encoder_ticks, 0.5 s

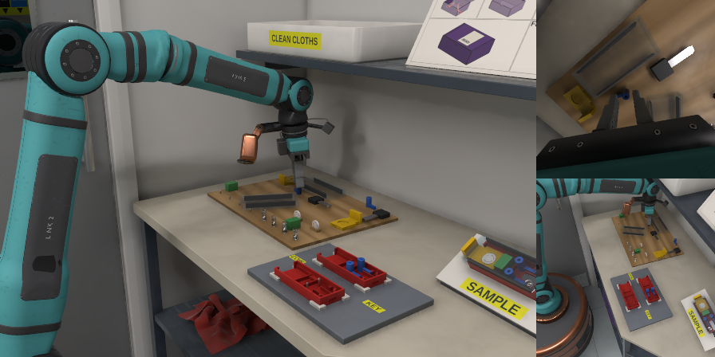R joints -7 10 97 -1 67 -147, 768 78 45, 9 -1 -100, -44 -89 -4, 25. Camera -48 -973 482, 54 78 -31, 82 -57 -2
1973,2167,3156,2036,2806,381,25

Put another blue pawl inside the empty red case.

1978,2192,3132,2049,2865,372,25
